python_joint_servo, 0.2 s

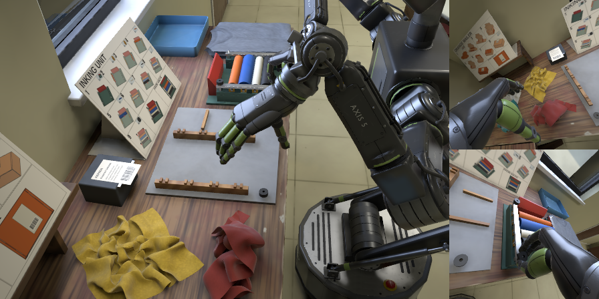R joints 127 32 -117 137 77 -86 130, 374 -138 91, 1 0 -100, 88 -48 1, 15, tips 14 32 124, 22 62 125, 3 62 124, -10 41 57, -22 41 52. L joints 126 75 -75 97 83 -107 31, 400 448 329, 1 0 -100, -97 -25 -1, 96, tips 15 12 123, 21 -106 124, 4 -106 125, -13 -107 122, -28 -104 102. Torso joints 285. Base. Camera 347 999 829, 14 -72 -67, -99 -15 -5
right.servo_j([2.224, 0.557, -2.048, 2.390, 1.350, -1.509, 2.268])
right.gripper.move(0.015)
right.move_thumb(0.014, 0.032, 0.124)
right.move_index(0.022, 0.062, 0.125)
right.move_middle(0.003, 0.062, 0.124)
right.move_ring(-0.010, 0.041, 0.057)
right.move_little(-0.022, 0.041, 0.052)
left.servo_j([2.192, 1.311, -1.306, 1.692, 1.445, -1.873, 0.544])
left.gripper.move(0.096)
left.move_thumb(0.015, 0.012, 0.123)
left.move_index(0.021, -0.106, 0.124)
left.move_middle(0.004, -0.106, 0.125)
left.move_ring(-0.013, -0.107, 0.122)
left.move_little(-0.028, -0.104, 0.102)
torso.move(0.285)
base.move(0.000, 0.000, 0.000)

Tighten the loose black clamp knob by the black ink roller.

right.servo_j([2.214, 0.495, -2.039, 2.330, 1.450, -1.579, 2.420])
right.gripper.move(0.000)
right.move_thumb(0.018, 0.069, 0.105)
right.move_index(0.020, 0.041, 0.116)
right.move_middle(0.005, 0.044, 0.115)
right.move_ring(-0.010, 0.043, 0.056)
right.move_little(-0.021, 0.041, 0.052)
left.servo_j([2.191, 1.311, -1.306, 1.694, 1.446, -1.873, 0.545])
